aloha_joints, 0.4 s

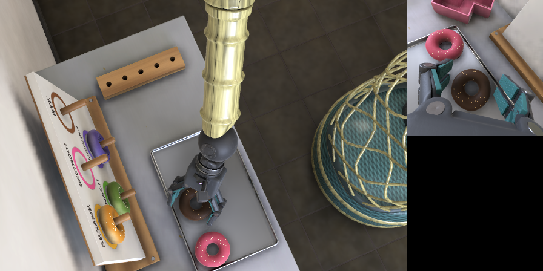R joints 108 12 35 98 47 13 -99, 809 59 46, 39 41 -82, 70 -71 -1, 95. Torso joints 771. Camera 843 234 1428, -8 -24 -97, -95 32 0
[1.894, 0.205, 0.603, 1.706, 0.813, 0.233, -1.722, 0.85, 0.771]

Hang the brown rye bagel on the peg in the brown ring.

[1.856, 0.218, 0.622, 1.692, 0.786, 0.250, -1.725, 0.85, 0.771]
